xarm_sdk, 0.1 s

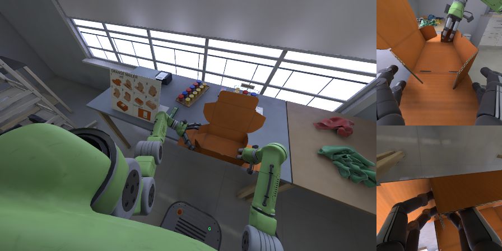R 507 -119 807, 30 25 -92, -10 97 23, 0, tips 18 -15 143, 18 -2 142, -18 6 146, -18 -7 146. L 523 155 814, 6 -94 -34, -100 -7 0, 126, tips 18 86 138, 18 -86 139, -18 -78 143, -18 78 142. Base. Camera 101 33 1489, 56 25 -79, 41 -91 0
right.set_servo_cartesian([506.7, -119.0, 807.0, 166.1, 18.2, -178.5])
right.set_gripper_position(0)
right.move_thumb(18.2, -15.1, 143.2)
right.move_index(18.4, -1.7, 142.2)
right.move_middle(-18.4, 5.5, 145.7)
right.move_ring(-18.4, -7.5, 145.7)
left.set_servo_cartesian([523.1, 155.1, 814.4, 179.7, -69.9, -85.8])
left.set_gripper_position(850)
left.move_thumb(18.5, 85.6, 138.2)
left.move_index(18.4, -85.7, 138.7)
left.move_middle(-18.4, -77.9, 143.3)
left.move_ring(-18.4, 78.5, 142.2)
base.move(0.0, 0.0, 0.0)

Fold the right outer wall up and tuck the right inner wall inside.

right.set_servo_cartesian([505.3, -118.9, 797.6, 165.9, 17.9, -178.6])
right.move_thumb(18.3, 0.0, 136.4)
right.move_index(18.4, -25.2, 125.8)
right.move_middle(-18.4, -26.7, 124.3)
right.move_ring(-18.4, 24.7, 124.5)
left.set_servo_cartesian([522.5, 157.8, 815.0, 179.5, -69.9, -85.7])
left.move_thumb(18.5, 80.0, 143.2)
left.move_index(18.4, -81.8, 142.0)
left.move_middle(-18.4, -72.4, 147.0)
left.move_ring(-18.4, 73.3, 146.4)
